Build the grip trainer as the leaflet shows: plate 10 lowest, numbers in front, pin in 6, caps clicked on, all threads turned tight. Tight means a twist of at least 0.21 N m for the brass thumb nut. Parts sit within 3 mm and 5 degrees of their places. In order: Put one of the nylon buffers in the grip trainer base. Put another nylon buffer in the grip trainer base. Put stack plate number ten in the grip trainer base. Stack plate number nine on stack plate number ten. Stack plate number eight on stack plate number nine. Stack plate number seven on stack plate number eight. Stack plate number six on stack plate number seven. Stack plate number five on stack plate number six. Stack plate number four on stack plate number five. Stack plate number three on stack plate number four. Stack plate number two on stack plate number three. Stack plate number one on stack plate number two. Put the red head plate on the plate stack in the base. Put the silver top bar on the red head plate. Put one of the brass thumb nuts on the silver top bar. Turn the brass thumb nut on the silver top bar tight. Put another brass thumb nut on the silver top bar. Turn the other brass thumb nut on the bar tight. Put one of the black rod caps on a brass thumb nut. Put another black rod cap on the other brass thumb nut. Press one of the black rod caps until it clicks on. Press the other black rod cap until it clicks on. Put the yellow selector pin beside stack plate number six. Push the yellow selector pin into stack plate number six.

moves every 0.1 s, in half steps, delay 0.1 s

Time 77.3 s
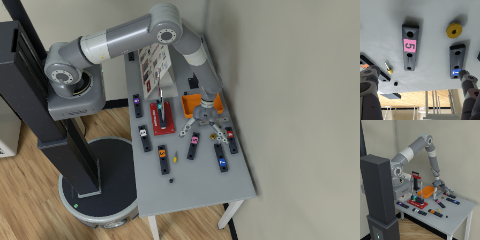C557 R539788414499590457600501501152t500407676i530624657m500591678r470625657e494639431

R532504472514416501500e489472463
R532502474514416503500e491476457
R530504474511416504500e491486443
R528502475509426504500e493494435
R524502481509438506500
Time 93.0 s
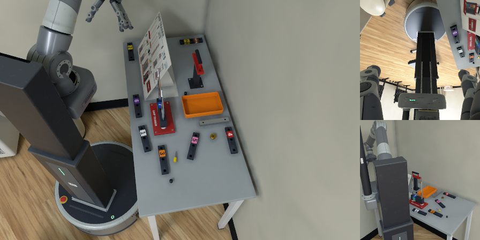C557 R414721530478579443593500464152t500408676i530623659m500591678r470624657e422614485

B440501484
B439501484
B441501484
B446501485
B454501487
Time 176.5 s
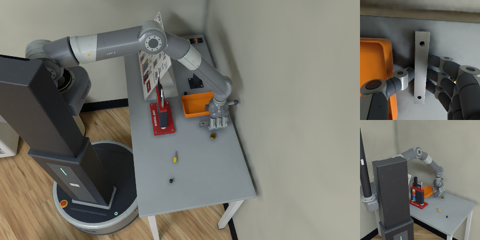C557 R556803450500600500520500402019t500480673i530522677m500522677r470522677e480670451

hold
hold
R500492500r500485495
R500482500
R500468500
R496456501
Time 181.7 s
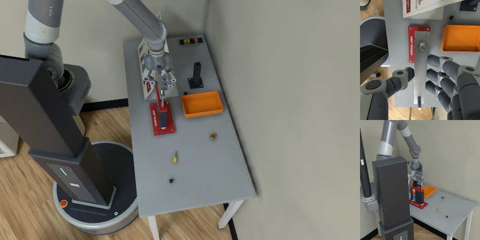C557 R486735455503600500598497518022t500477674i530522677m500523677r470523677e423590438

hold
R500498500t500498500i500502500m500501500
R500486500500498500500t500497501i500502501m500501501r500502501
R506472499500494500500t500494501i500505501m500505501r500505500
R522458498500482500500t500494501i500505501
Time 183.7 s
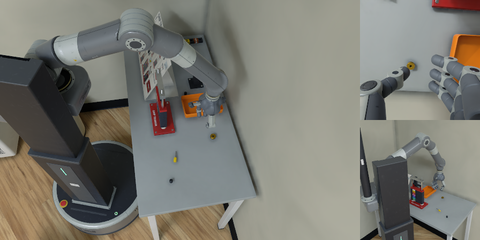C557 R546779432499600500472500596039t500468676i530530678m500530678r470530678e476642418

R546564474499470496500
R529542484500480498500
R515520493500490498500
hold
hold
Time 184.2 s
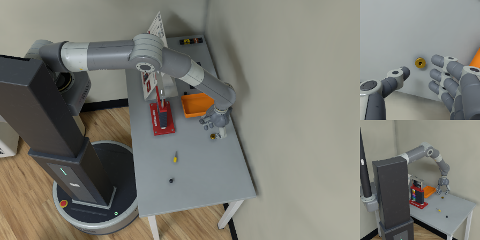C557 R553789428499600500456500590039t500468676i530530678m500530678r470530678e480655415

hold
R500512502
R500526502
R498540502
R498548500
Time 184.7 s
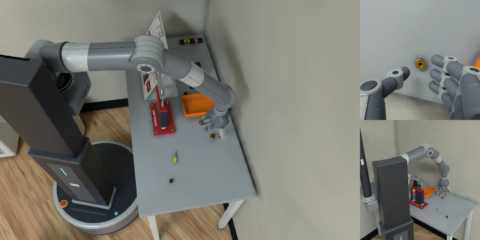C557 R553795428499600500456500590039t500468676i530530678m500530678r470530678e481659416

R500544500
R500534500
R500520500
R500510500
R500506500
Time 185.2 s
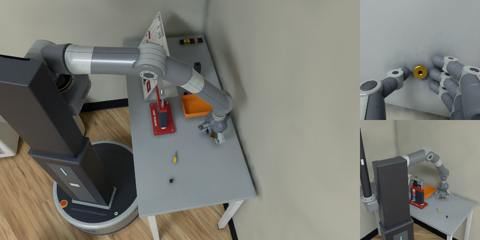C557 R553803428500600500456500590039t500468676i530530678m500530678r470530678e483666416

hold
R498500500
Rt500505500i500495500m500492500r500493500
Rm500491500r500490500
R500500500i500495500m500496500r500495500
Rt500505500i500495500m500496500r500496500
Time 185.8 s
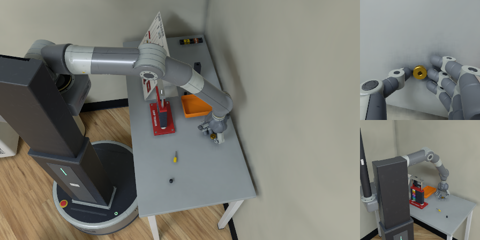C557 R553803428500600500456500590029t500471676i530526678m500524678r470523678e483666416

Rt500505500i500495500m500500501r500497500
Rt500501500i500500499m500499500r500501500
Rt500503499i500500499m500498499r500499500
Rt500504498i500500499m500496498
Rm500497499
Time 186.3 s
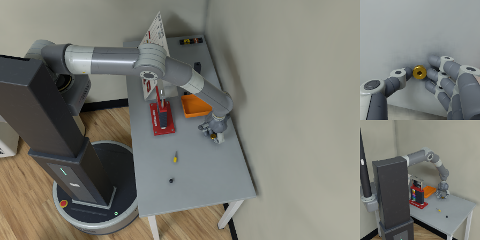C557 R553803428500600500456500590027t500474676i530523677m500524678r470522678e483666416

Rt500505498i500498500m500495499r500498499
Rt500504499
hold
Rr500499500
R500496500
R500490500
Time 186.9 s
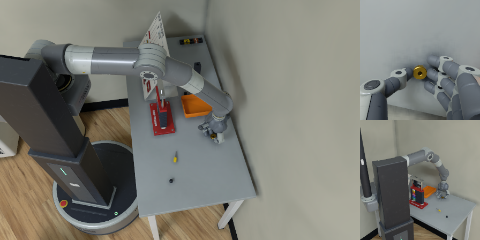C557 R553803428500600500456500590026t500474675i530521677m500524678r470520677e483665416

R498476500
R496462501500498500500
R490444502500494500500
R475430505500492500500
R461414510500486500500
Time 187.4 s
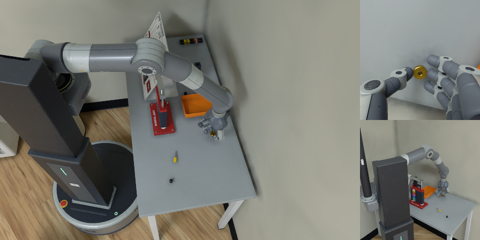C557 R551793429500600500454500589026t500475675i530521677m500524678r470520677e480653416

R449402512500482500500
R444396513500480502500
R440394514500478502500e448402484
R440394514500476502500
R440394514500476502500
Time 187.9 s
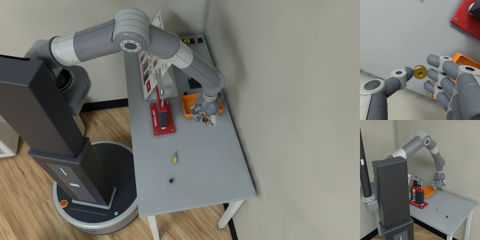C557 R537765432501600500438501579026t500475675i530521677m500524678r470520677e466624413

R440396514500478502500
R438396515500478502500
R433400511500480502500
R428404508501482504500e415426515
R422412507501482504500e409430522
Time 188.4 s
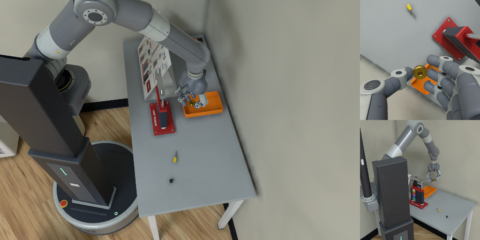C557 R519737435501600500423501564026t500475675i530521677m500524678r470520677e444601414

R414420509500480502500e402436530
R410438510498474502500e404446529
R411460514498466502500m500493498e417460523
R424482515500466502500e435472523
R444498515500472502500e459484518
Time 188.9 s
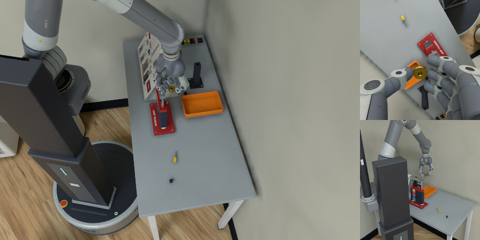C557 R495720438501600500410501543026t500475675i530521677m500524678r470520677e419587421

R467502511500480502500e482494510
R487502505
R498500500500498502500
hold
hold
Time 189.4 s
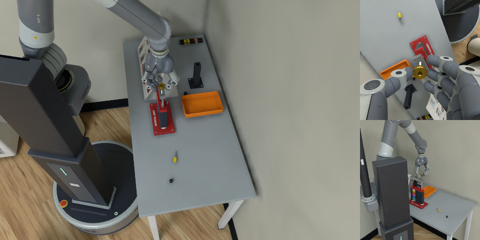C557 R489721440500600500405500532026t500475675i530521677m500524678r470520677e417586422

R500504500
R500508500
R500514500
R500518500
R498524500
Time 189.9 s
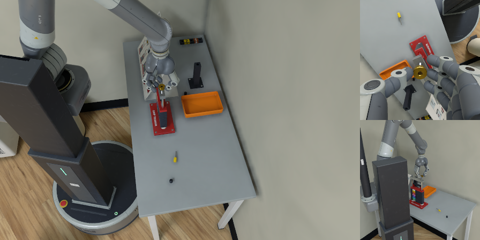C557 R489723440500600500405500532026t500475675i530521677m500524678r470520677e419587422

R498526500
R500520500
R500514500
R500508500
hold
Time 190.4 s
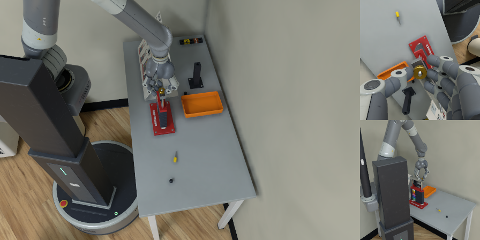C557 R489729440500600500405500532026t500474675i530521677m500523678r470520677e423589421

hold
R500500500500544500500
R500500502500590500500
R500500502500604500500
R500500500500604500500
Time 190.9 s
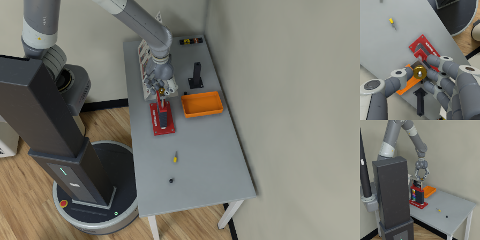C557 R489729440500600500428500569026t500474675i530521677m500523678r470520677e422588424

R500500500500604500500
R500500500500602500500
R500500500500600500500
R500500500500598500500
R498500500500598500500
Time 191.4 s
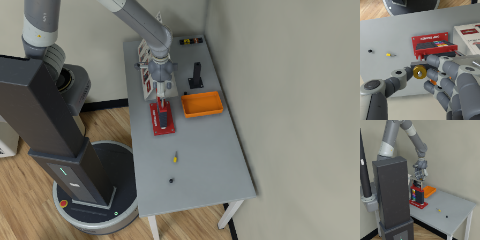C557 R489729440500600500518500598026t500474675i530521677m500523678r470520677e422588428

R498500500500600500500
R500500500500600500500
R500500500500600500500e501500506
R500500500500600500500
R500500500500600500500
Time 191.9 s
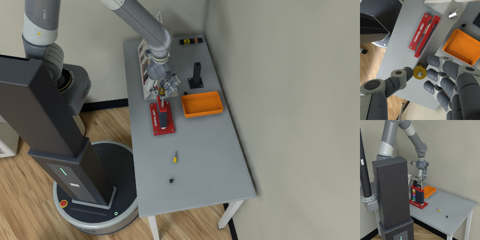C557 R489729440500600500591500542026t500474675i530521677m500523678r470520677e421588431

R498500500500600500500
R498500500500600500500
R500500500500600500500
R500500500500602500500i500499500
R500500500500604500500
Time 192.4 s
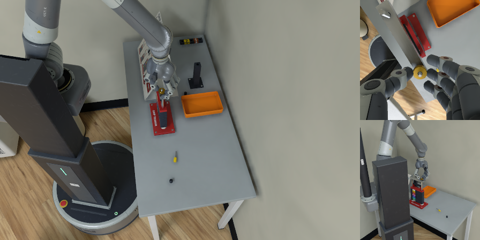C557 R489729440500600500586500449026t500474675i530521677m500523678r470520677e421588436

R498500500500604500500
R500500500500604500500
R500500500500604500500e500502510
R500500502500604500500
R500500500500606500500
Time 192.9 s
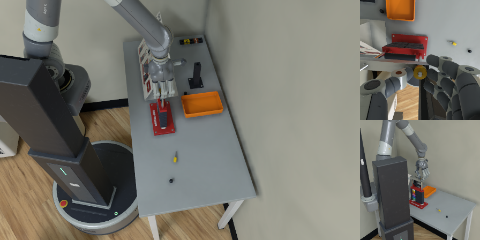C557 R489729440500600500503500400026t500474675i530520677m500523678r470520677e420588440

R500500502500606500500
R500500502500604500500
R500500500500604500500m500493498
R500500500500606500500
R500500500500606500500t500502500m500496499e498504519
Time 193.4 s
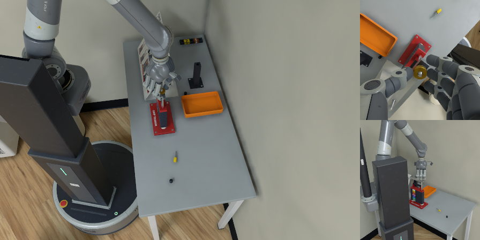C557 R489729440500600500416500445026t500475675i530520677m500523678r470520677e420589446

R500500500500604500500t500501500m500499500
R500498500500584500500t500499500i500502500m500501500r500502500
R500500502500542500500t500497500i500503500m500503500r500503500
Rt500496500i500504500m500504500r500504500
hold
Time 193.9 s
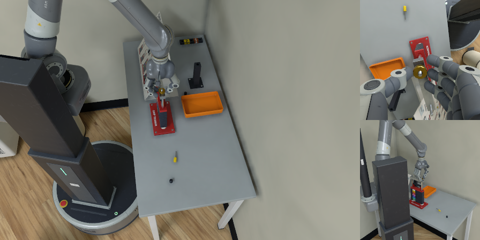C557 R489729440500600500401500512030t500473676i530522677m500526678r470522677e419590450

R500500500500500500500t500499500i500504501r500504501
Rt500499500r500504501
Ri500503501r500504501
R500498498500492500500
R500494498500478500500
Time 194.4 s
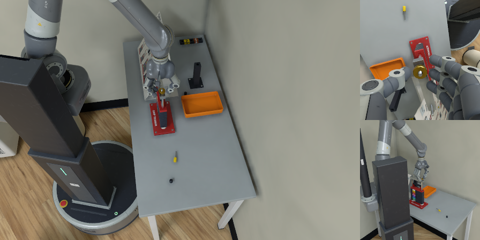C557 R489729440500600500401500511035t500470676i530527678m500528679r470527678e419590450

R498494500500454500500i500501500
R498496500500422500500
R500498500500402500500
R502500500500396500500
R500500500500394500500
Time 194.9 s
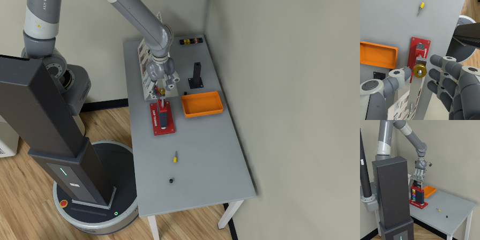C557 R489728440500600500415500448035t500470676i530528678m500528679r470527678e419589444

R500500500500394500500
R500500500500394500500e503496475
R500500500500394500500
R500500500500396500500
R498500500500398500500
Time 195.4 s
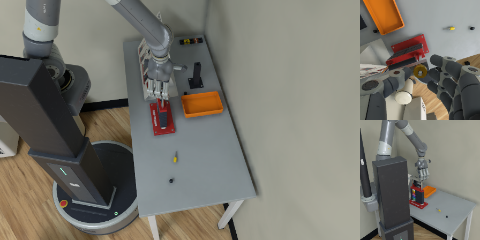C557 R489728440500600500500500400035t500470676i530528678m500528679r470528678e420588439

R500500500500400500500
R500500500500400500500
R500500500500400500500
R498500500500400502500
R500498500500400502500
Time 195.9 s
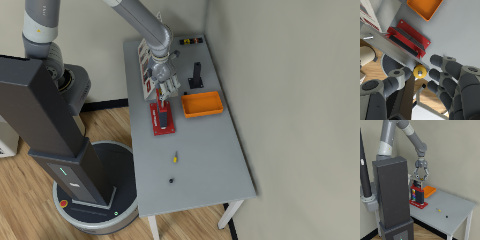C557 R489728440500600500583500444035t500470676i530528678m500528679r470528678e420588435

R500500500502400500500
R500500500502400500500
R500500498500400500500
R500500500500400500500
R500500500500400500500e502500481
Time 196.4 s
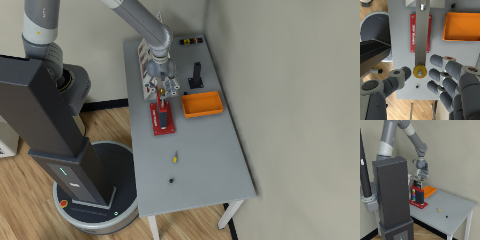C557 R489728440500600500593500537035t500470676i530528678m500528679r470528678e421588432

R500498500500400500500
R500498498500400500500
R500500500500400500500t500502500i500498500m500497500r500498500
R500504502500418500500t500505500i500495500m500494500r500495500
R500506500500446500500i500495500
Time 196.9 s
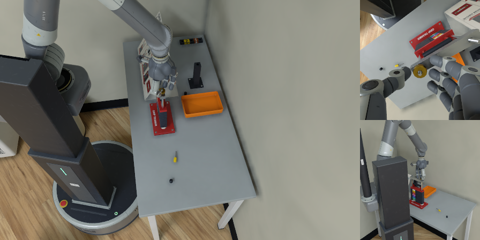C557 R489728440500600500524500597033t500471676i530527678m500527679r470527678e421588428

R500504500500472500500t500505500i500495500m500495499r500495500
R500502500t500501500i500499500m500498499r500500499
Rt500503499m500497499r500499500
Rt500506498i500499499m500496499r500499499
Rt500507498i500498499m500495499r500498500
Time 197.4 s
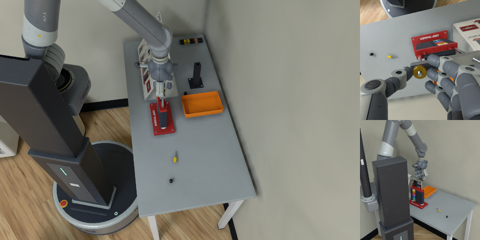C557 R489729440500600500506500600026t500474676i530523678m500524678r470522678e422588428

R500500500500532500500t500508498i500497499m500494498r500497499
R500500502500574500500t500507498
R500500502500598500500i500498499m500493498r500498499
R500500502500602500500i500498500
R500500502500604500500r500499500
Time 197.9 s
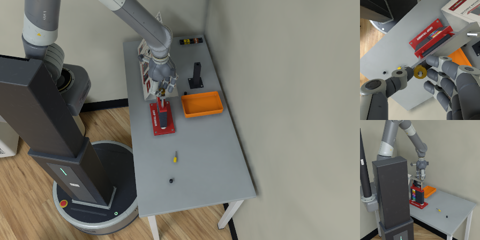C557 R489729440500600500566500575025t500475676i530519677m500524678r470519677e421588430

R500500502500604500500
R500500502500602500500e499500506
R500500500500602500500
R500500500500604500500
R500502502500604500500
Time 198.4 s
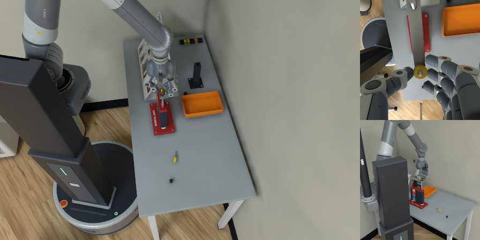C557 R489729440500600500599500485025t500475676i530519677m500524678r470519677e421588434

R500500500500602500500
R500500500500602500500
R500500500500604500500
R500500500498604500500
R500500500498602500500
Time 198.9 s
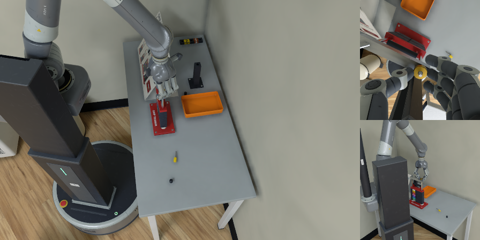C557 R489729440500600500541500409025t500476676i530518677m500524678r470519677e420588438

R500500500500602500500
R500500500500604500500e498502511
R500500500500604500500
R500500500500602500500
R500502500500602500500
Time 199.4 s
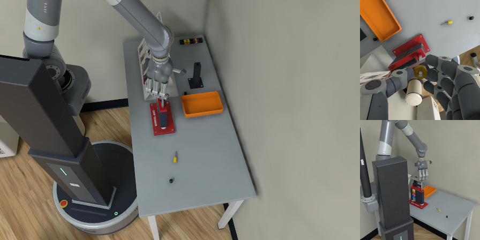C557 R489729440500600500446500416025t500476676i530518677m500524678r470519677e420589443

R500502500498602500500
R498500500498602500500r500499500
R498500500500604500500t500503499m500497499
R498500500500602500500t500499500m500501500r500501500
R498500500500572500500t500498500i500502500m500502500r500503500e499502515
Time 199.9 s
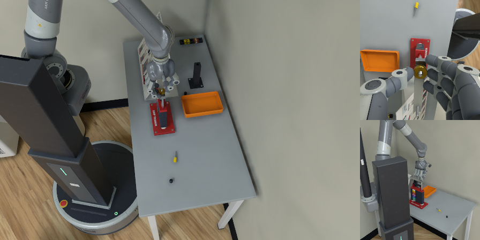C557 R489729440500600500400500499026t500475676i530518677m500524678r470518677e419591450

R500500500500530500500t500497500i500504500m500503500r500504500
R500500498t500496500i500505500m500504500r500505500
Ri500504500
Rt500498500i500505500m500502500r500504500
R500498500500488500500r500503501
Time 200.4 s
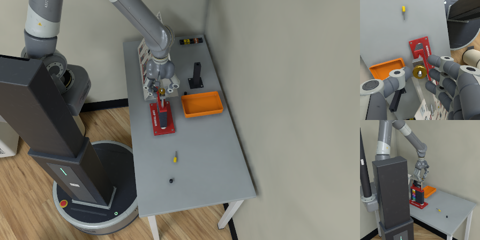C557 R489729440500600500401500512035t500470676i530524677m500529679r470524677e419590451

R500494500500472500500i500504501r500503501
R500494500500444500500m500499500r500503501
R500498500500414500500
R500500500500398500500
R500500500500394500500
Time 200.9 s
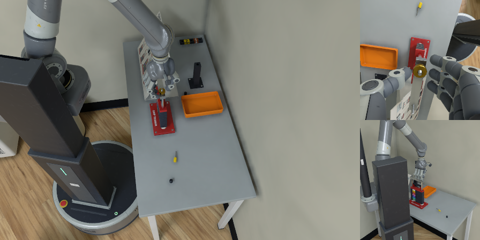C557 R489728440500600500413500451034t500470676i530527678m500528679r470528678e419589446

R500500500500394500500
R500500500500394500500
R500500500502394500500
R500500500502394500500
R500500498500396500500
